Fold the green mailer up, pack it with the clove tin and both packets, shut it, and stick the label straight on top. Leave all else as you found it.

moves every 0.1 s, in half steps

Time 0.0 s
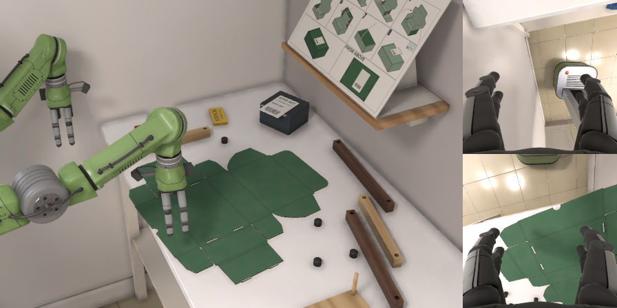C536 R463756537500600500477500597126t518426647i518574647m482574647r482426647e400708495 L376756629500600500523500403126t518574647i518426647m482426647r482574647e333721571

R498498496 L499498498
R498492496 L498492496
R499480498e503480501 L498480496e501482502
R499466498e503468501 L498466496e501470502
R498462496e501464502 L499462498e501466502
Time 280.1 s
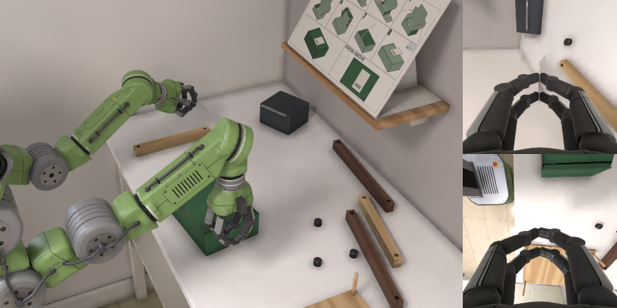C536 R499737495500600500585500553000t518494642i518503643m482504642r482495642e435702462 L468741641546557568468582453000t519505645i518493646m482494646r482505645e382736555

Rt500512493i500481488m500481489r500519489
Rt500505497i500490495m500490495r500510496
R498498510t500498501i500500501m500500501r500500501 L496494484500502500500
R512504548t500495502i500505503m500505503r500495503 L502494453500506500500
R523508583m500504502e541490551 L511496426500510500500
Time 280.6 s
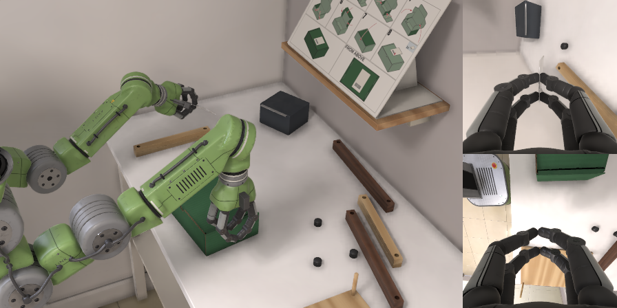C536 R501738501500600500585500553000t518489644i518506645m482507644r482492644e437702464 L468740635548557567467582454000t519505645i518493646m482494646r482505645e382737553

R529510598t500500499i500500499m500499499r500501499e542480557 L514496416500512500500e493508479
R529510598t500515493i500480488m500479488r500520488 L513496414500512500500
R528508596t500526484i500465473m500465474r500535474 L512494412500512500500
R526506595t500525485i500467474m500466474r500534475 L512492412500512500500
R526506595t500517490i500475483m500475483r500526484 L512492412500512500500
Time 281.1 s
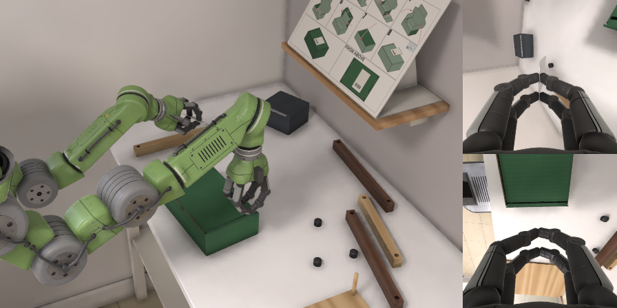C536 R509741526499600499585502553000t518493642i518503642m482504642r482495642e448696480 L472739613555557561462582458000t519505645i518493646m482494646r482505645e378740544

R521506582t500510494i500484490m500483490r500517490 L512494412499512498500
R512502548t500503498i500493497m500492497r500508497 L513496414498512501500
Rt500497501i500502501m500502501r500498501 L513494414498512501500
Rt500495502i500506503m500505503r500495503 L512494412500512500500t500490495
Rm500504502r500496502 L511496410500512500500
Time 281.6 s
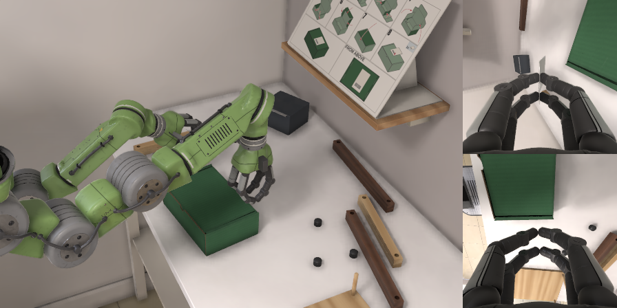C536 R511741535500600500585500553001t518489644i518506644m482508644r482491644e452693487 L476738590561557555457582462000t519505645i518494646m482494646r482505645e375742536

Rt500501500i500498500m500499500r500501500 L512500412500512500500
Rt500516493i500478488m500479488r500521488 L513504414500512500500
Rt500527484i500464473m500464473r500536474 L514506416500512500500
Rt501525484i500466473m500466473r500534474 L512506417498512501500
Rt501518489i500474482m500475482r500526483 L511508415497512499500
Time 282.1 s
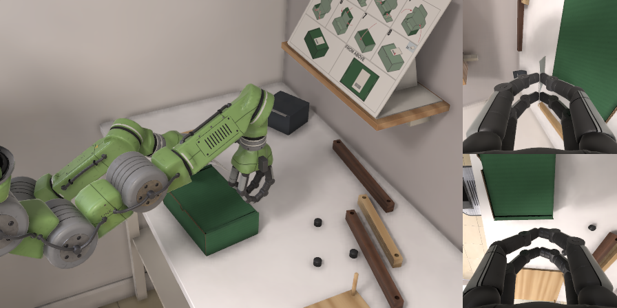C536 R511741535500600500585500553000t518493642i518503643m482504642r482495642e452693487 L480740567566558548453582466000t519505645i518494646m482494646r482505645e373743529

Rt500511494i500483489m500483490r500517490 L512508412499512498500
Rt500504498i500492496m500492496r500508496 L513508414500512500500
Rt500497501i500502501m500502501r500498501 L509506427500510500500
Rt500495502i500505503m500505503r500495503 L504504460
Ri500505502m500504502r500496502
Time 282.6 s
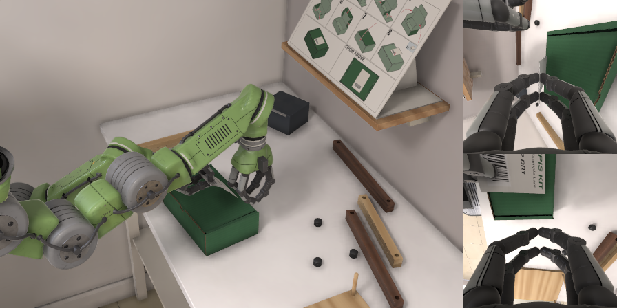C536 R511741535500600500585500553001t518489644i518506645m482508644r482491644e452693487 L483742551569557544451582470000t519505645i518494646m482494646r482505645e372744525

Rt500501500i500498500m500499500r500501500
R497498499t500516493i500478487m500479488r500521488 L498498501
Rt500527484i500464473m500465474r500536475
Rt500525483i500466472m500466473r500534474
Rt500518489i500474482m500474483r500525483
Rt500511494i500483489m500483490r500517490 L498500501
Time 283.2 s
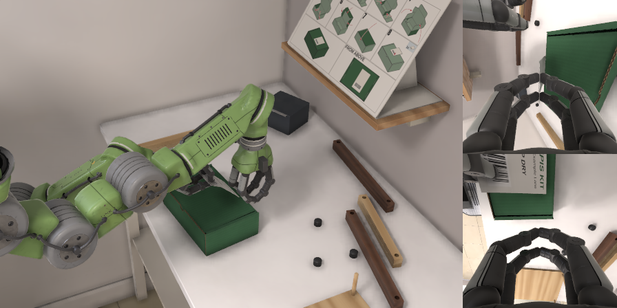C536 R511741535500600500585500553000t518494642i518503643m482504642r482495642e452693487 L483742551570557543451582470000t519505645i518494646m482494646r482505645e372744525

Rt500504498i500492496m500492497r500507497
Rt500497501i500501501m500502501r500498501
Rt500495501i500504502m500505502r500495502 L497498499
Rt500496501i500504502m500504502r500496502
Rt500501499i500498499m500497499r500503499
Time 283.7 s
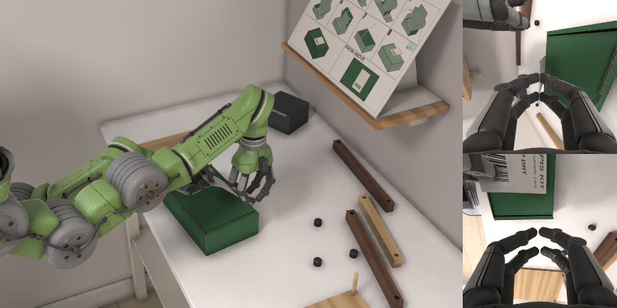C536 R511741535500600500585500553002t518489644i518507645m482509644r482490644e452693487 L483742551570557543451582470000t519505645i518494646m482494646r482505645e372744525

Rt500516492i500479486m500478487r500522487
Rt500527484i500464472m500464473r500536474
Rt500526484i500466472m500465472r500535473
Rt500520487i500471478m500471478r500529479
Rt500514492i500479486m500479486r500521487
Rt500507496i500487493m500487493r500512494
Rt500500499i500497499m500497499r500503499
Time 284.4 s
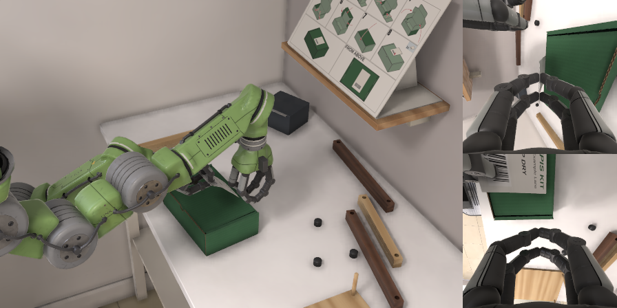C536 R511741535500600500585500553000t518493642i518504643m482505642r482494642e452693487 L483742551570557543451582470000t519505645i518494646m482494646r482505645e372744525

Rt500494502i500505503m500505503r500495503
hold
hold
Rt500508497i500489494m500488494r500512494
Rt500522489i500471481m500470481r500529482
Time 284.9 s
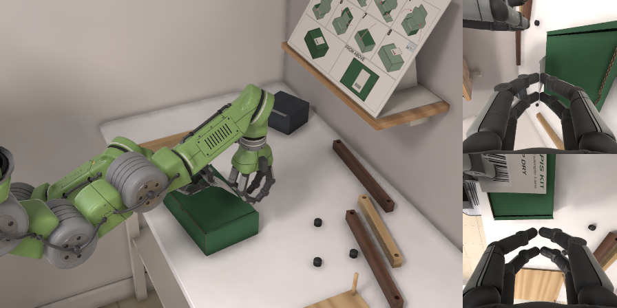C536 R511741535500600500585500553000t518491643i518504643m482505643r482494643e452693487 L483742551570557543451582470000t519505645i518494646m482494646r482505645e372744525

Rt500529482i500462469m500462470r500538471 Lm500521488r500485492
Rt500522487i500471478m500469478r500531479
Rt500514492i500478486m500478486r500522487
Rt500507496i500487493m500487493r500513493
Rt500500499i500497499m500496499r500504499
Rt500495502i500505503m500504502r500496502
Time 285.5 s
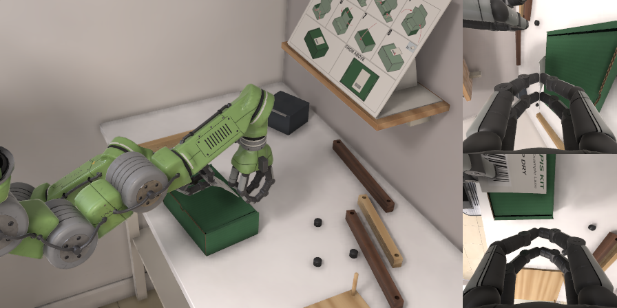C536 R511741535500600500585500553000t518492643i518503643m482505643r482494643e452693487 L483742551570557543451582470000t519505645i518494646m482494646r482505645e372744525

Rr500496502
Lt499491495
Rt500509496i500488494m500488494r500512494
Rt500522488i500471480m500471481r500529481
Rt500529482i500462469m500463471r500537471
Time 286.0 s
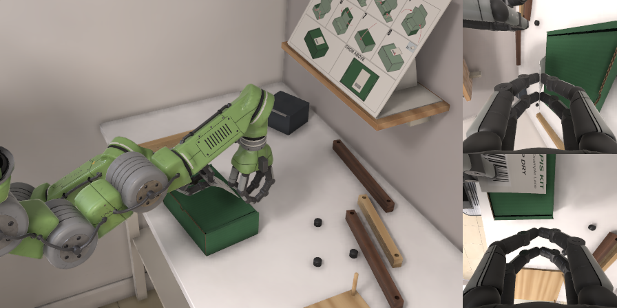C536 R511741535500600500585500553000t518493642i518503643m482505643r482494643e452693487 L483742551570557543451582470000t518505645i518494645m482494646r482505645e372744525

Rt500521487i500470477m500470478r500530478
Rt500514492i500478486m500479486r500522487
Rt500507496i500487493m500487493r500513493
Rt500500499i500496499m500497499r500503499
Rt500495502i500504503m500505503r500495503
Ri500505502m500504502r500496502
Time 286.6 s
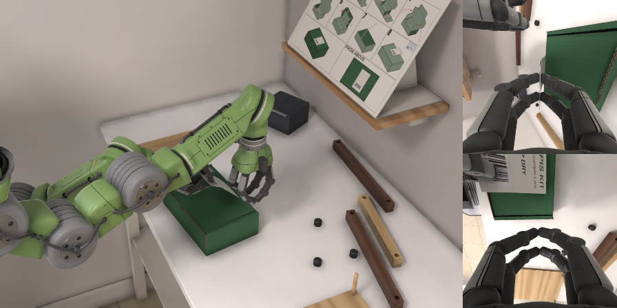C536 R511741535500600500585500553000t518490643i518505645m482507644r482492644e452693487 L483742551570557543451582470000t518505645i518494645m482494646r482505645e372744525

Ri500504501
Rt500510496i500487493m500486493r500514493
Rt500523487i500469479m500470479r500531480
Rt500528482i500462470m500463470r500537471
Rt500521487i500471478m500471479r500529479
Rt501514492i500479486m500480487r500520487
Rt501507496i500488493m500488494r500511494
Rt500500499i500497499m500498499r500502499
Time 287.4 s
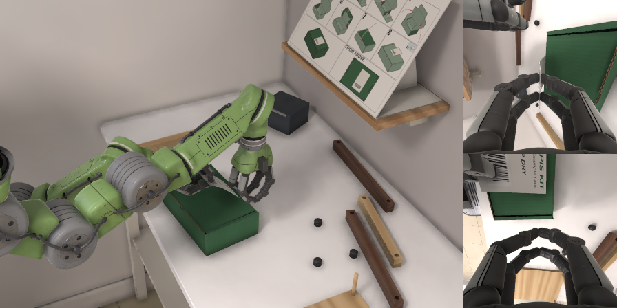C536 R511741535500600500585500553000t518493643i518503643m482504642r482494642e452693487 L483742551570557543451582470000t518505645i518494645m482494646r482505645e372744525

Rt500495502i500504503m500505503r500495503
Ri500504502r500496502
hold
Rt500510496i500487493m500486493r500514493
Rt500523487i500470479m500469479r500531480
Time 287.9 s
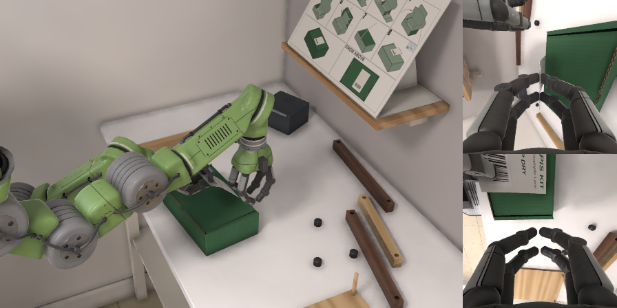C536 R511741535500600500585500553000t518490644i518505644m482507644r482492643e452693487 L483742551570557543451582470000t518505645i518494645m482494646r482505645e372744525

Rt500528481i500464470m500463470r500537471
Rt500521487i500471479m500471479r500529480
Rt500514492i500480487m500479487r500520488
Rt500507496i500489494m500488493r500511494 Lt500491496
Rt500500499i500498500m500498499r500502500
Rt500495502i500505503m500505503r500495503
Rm500504502
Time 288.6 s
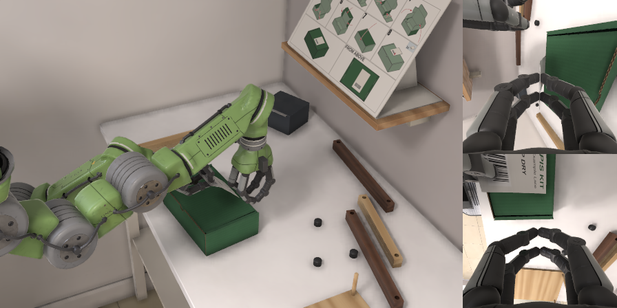C536 R511741535500600500585500553000t518490644i518505644m482507644r482492644e452693487 L483742551570557543451582470000t518505645i518494645m482494646r482505645e372744525

Rt500497501e501488502 Le503502501
Rt500511495i500485492m500484492r500515492e500480500 Le503504501
R489500506t500524487i500468478m500468479r500532479 L498508501
R482504514t500528483i500463470m500463471r500537471e495510507 L501518502e498504501
R480508517t500521487i500470478m500471478r500530479e495516512 L495524498e492508502
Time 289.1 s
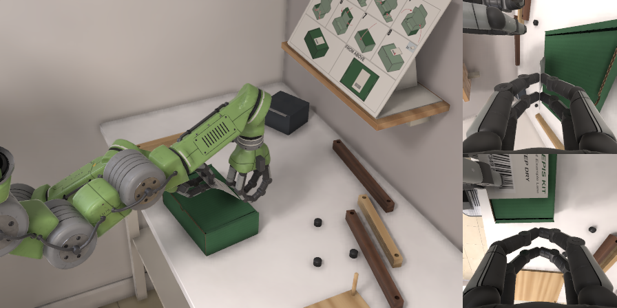C536 R509742537500600500585500553000t518494642i518503643m482504642r482494642e451692487 L483744551570557543451582470000t518505645i518494645m482494646r482505645e372745525

R483508516t500514492i500478486m500479486r500522487e497512511 L485526492499500503500e484510499
R483508520t500507496i500487492m500488493r500513493 L480526488497500504500e482508500
R480510526t500500499i500496499m500497499r500503499 L480526488497500504500e482506500
R471518543t500495501i500504502m500505502r500495502 L484528491497500506500e487506500
R462526556i500505502 L486528491495500507500e494504501
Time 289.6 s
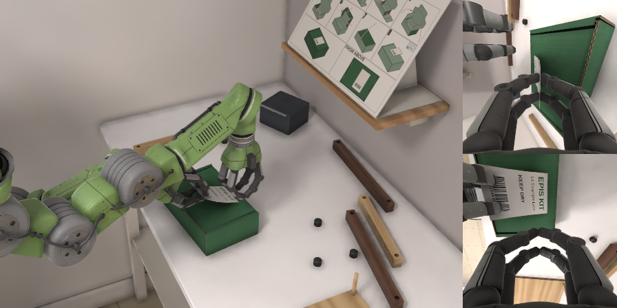C536 R504746545500600500585500553000t518490643i518505644m482507643r482492643e449694491 L479752549567561542448579468000t518505645i518494645m482494646r482505645e367747525

R456532566t500497501 L490524494495500507500e498502501
R456538566t500508497i500489494m500488494r500512494 L494518497497500506500e499500503
R465540553t500521489i500471481m500471482r500529482e492502523 L495510498e503502501
R473540535t500529483i500462470m500462471r500538472e491510521 L496506497e503500501
R483534516t500522487i500470478m500470478r500531479e496508509 Le503502501
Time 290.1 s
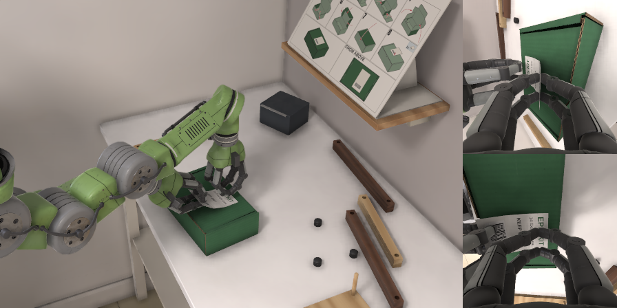C536 R495757558500600499585501553000t518494642i518503643m482504642r482495642e445696499 L478756548565564541445577466000t518505645i518494645m482494646r482505645e367748525

R493526504t500514492i500478486m500478487r500522487
R497522499t500507496i500487493m500487493r500513494
R497520499t500500499i500496499m500496499r500504499
R497514499t500495501i500504502m500504502r500496502
Rt500500501i500500501m500499500r500501500
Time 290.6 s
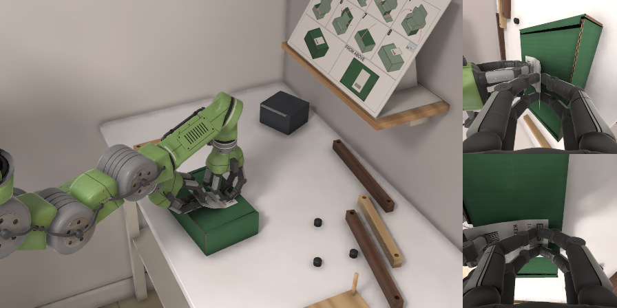C536 R495761559500600500585500553000t518490643i518504643m482506643r482493643e445698500 L478756548565564541445577466000t518505646i518494645m482494646r482505645e367748525

Rt500514494i500483490m500481490r500519490
Rt500526485i500468476m500466476r500534476
Rt500528483i500464472m500463472r500537472 Lt501492497i499515493m499518491r499486494
R498506496r500537473 Lt500497499i500506498m500508497r500494498
Rt500527484i500464473m500464473 Lt500501500i500499500m500499500r500501500
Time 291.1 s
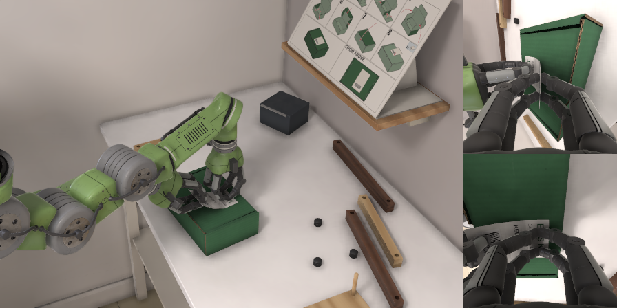C536 R495761559500600500585500553000t518494643i518503643m482504642r482494643e445698500 L478756548565564541445577466000t519506646i518493646m482494646r482506646e367748525

Rm500463473r500538473
Ri500463472 Lt500502500i500498500m500498500r500502500
Rt500527484 Lt500502500i500498500m500498500r500502500
Rr500538472 Lt500505500i500496500m500495500r500505500
Ri500462471m500462471r500539472 Lt500513500i500489500m500489500r500513500
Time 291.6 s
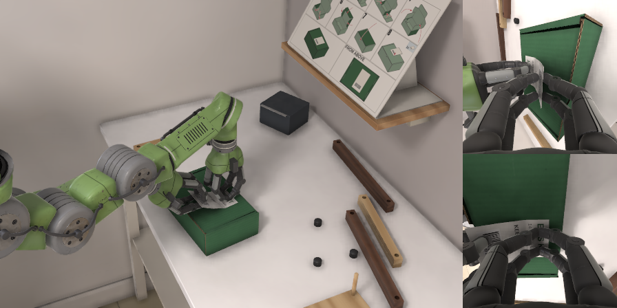C536 R495760559500600500585500553000t518494644i518503644m482504643r482495644e445698500 L478756548565564541445577466004t519510646i518490646m482490646r482510646e367748525

Rt500528483m500461471 Lt500515500m500489500r500515500
Ri500461471 Lt500514500i500492501r500514500
Rr500540471 Li500496501r500510500
Ri500461470
Rr500540470 Lt500497499i500508498m500508498r500494498
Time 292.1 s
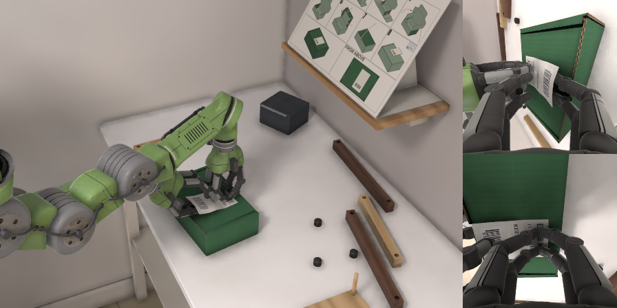C536 R495760559500600500585500553000t518494644i518503644m482503644r482494644e445697500 L478756548565564541446577466029t519525646i518481647m482480646r482525647e367748525

Lt500483495i500523490m500523491r500475491
Lt500471488i500537479m500537480r500460480
Lt500473487i500534478m500534479r500463479
Lt500486494i500517491m500519490r500477488
L496496497t500493498i500511496m500511495r500485494
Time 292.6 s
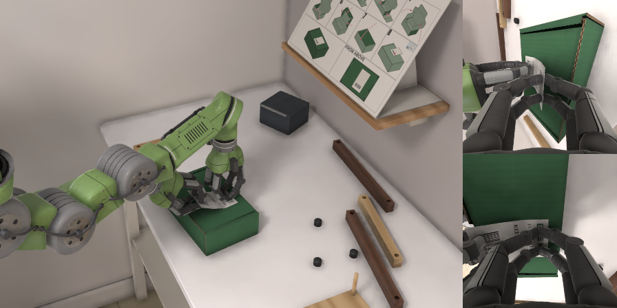C536 R495760559500600500585500553000t518494644i518503644m482503644r482494644e445697500 L478756548565564541446577466000t519509642i518498640m482498641r482508642e367748525

Lt500499501i500503501m500504500r500493499
Lt500502502i500499502m500500501r500498500
Lt500504502i500496503m500497502r500502501
Lt500505502i500494503m500496502r500503501
Lt500501500i500499500m500499500r500501500
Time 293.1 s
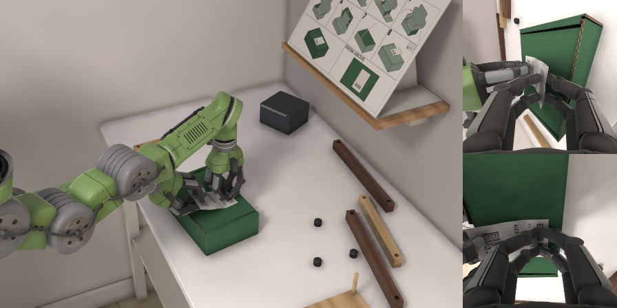C536 R495760559500600500585500553000t518494644i518503644m482503644r482494644e445697500 L478756548565564541445577466004t519514645i518494644m482494643r482511645e367748525

Lt500498499i500502498m500501499r500499499
Lt500498499i500503498m500501499r500499499
Lt500500499i500500499m500500499r500501499
Lt500502500i500498500m500498500r500502500
Lt500505500i500494500m500495500r500505500
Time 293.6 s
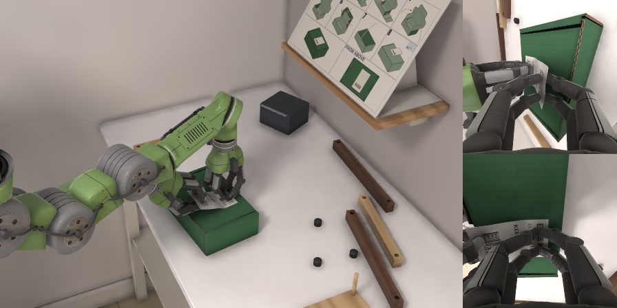C536 R495760559500600500585500553000t518494644i518503644m482503644r482494644e445697500 L478756548565564541445577466003t519514644i518495642m482494642r482512644e367748525

Lt500510501i500487503m500487503r500510502
Lt500512502i500486504m500487504r500512503
Lt500511502i500488504m500488504r500511503
Lt499508502i500492503m500493502r500508502
Lr500505501
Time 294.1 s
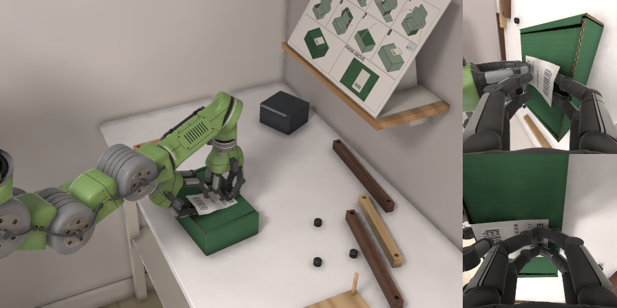C536 R495760559500600500585500553000t518494644i518503644m482503644r482494644e445697500 L478756548565564541446577466033t518528647i518480646m482479646r482526647e367748525

Lt500498499i500504499m500505499r500495499
Lt500487496i500516494m500516494r500482494
Lt500479493i500527488m500527489r500470488
Lt500498501i500494502m500493502r500502501
L495498498i500485505m500485505r500513504
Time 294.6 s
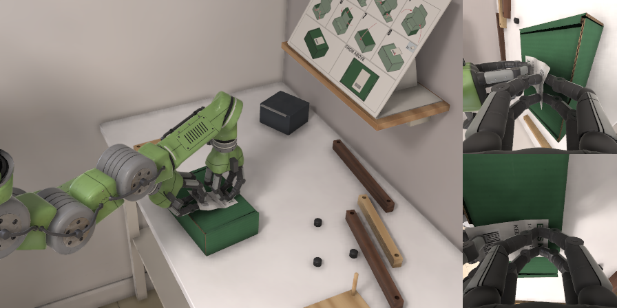C536 R495760559500600500585500553000t518494644i518503644m482503644r482494644e445697500 L478756548565564541445577466009t518516644i518491643m482491643r482512644e367748525

L490494494i500479507m500479506r500518505
L490496494i500491502m500491502r500513502
L487496493m500497500
L482496491
L481498490m500501500
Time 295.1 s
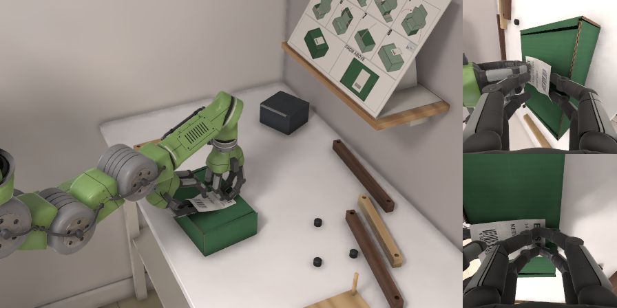C536 R495760559500600500585500553000t518494644i518503644m482503644r482494644e445697500 L476755547566564540446577467029t518522647i518477647m482477646r482526648e365748524

L481498490r500504499
L485498492r500502499
L484496491497500504500r500500499
L483492489497500506500r500499499
L485490490497500506500r500499499
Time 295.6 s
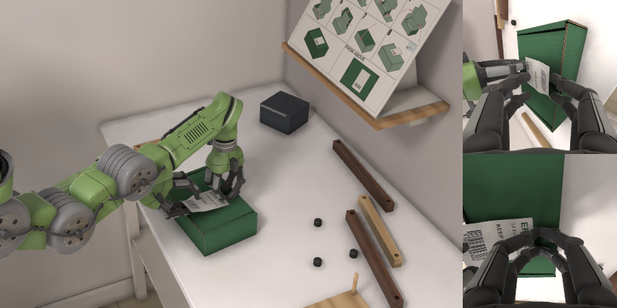C536 R495760559500600500585500553000t518495644i518503645m482503644r482494644e445697500 L471754544564566539444575465029t518522647i518477647m482478647r482526647e363748524

Lr500498499
Lr500498500
Lr500497500
hold
Lr500498500
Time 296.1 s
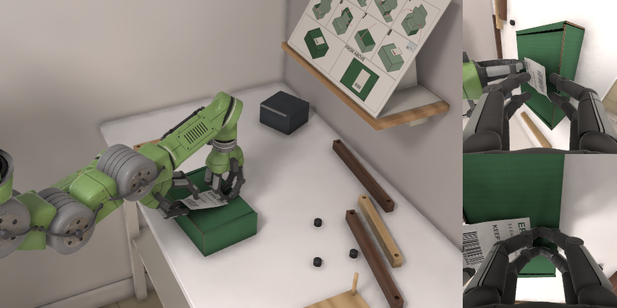C536 R495760559500600500585500553000t518495644i518503645m482503644r482494644e445698500 L471754544563567539443574465029t518522647i518477647m482478647r482523646e363748524

L500502500r500498500
hold
hold
L500500500
hold
